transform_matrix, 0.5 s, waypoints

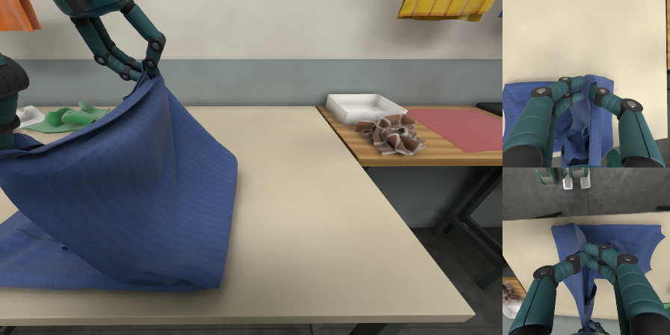R 316 177 992, 5 -9 -99, 0 100 -9, 0, tips 0 -4 142, 12 6 145, -12 5 144. L 557 170 994, 43 -16 -89, -7 -99 15, 0, tips 0 7 141, 12 -9 144, -12 -8 144. Base. Head 0 35. Camera 196 0 1058, 81 0 -58, 0 -100 0
right matrix: -0.999 0.001 0.053 0.316 -0.004 0.996 -0.090 0.177 -0.052 -0.090 -0.995 0.992; gripper: 0.000; thumb: 0.000 -0.004 0.142; index: 0.012 0.006 0.145; middle: -0.012 0.005 0.144
left matrix: 0.899 -0.070 0.433 0.557 0.002 -0.987 -0.163 0.170 0.438 0.148 -0.887 0.994; gripper: 0.000; thumb: 0.000 0.007 0.141; index: 0.012 -0.009 0.144; middle: -0.012 -0.008 0.144
base: 0.000 0.000 0.000
head: -0.001 0.619

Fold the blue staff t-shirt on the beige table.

right matrix: -0.999 0.001 0.051 0.317 -0.004 0.996 -0.091 0.153 -0.051 -0.091 -0.995 0.992; thumb: 0.000 0.015 0.130; index: 0.012 -0.012 0.136; middle: -0.012 -0.012 0.135
left matrix: 0.899 -0.069 0.433 0.557 0.003 -0.987 -0.163 0.146 0.439 0.148 -0.886 0.994; thumb: 0.000 -0.012 0.130; index: 0.012 0.008 0.136; middle: -0.012 0.008 0.137
base: -0.001 0.022 0.001
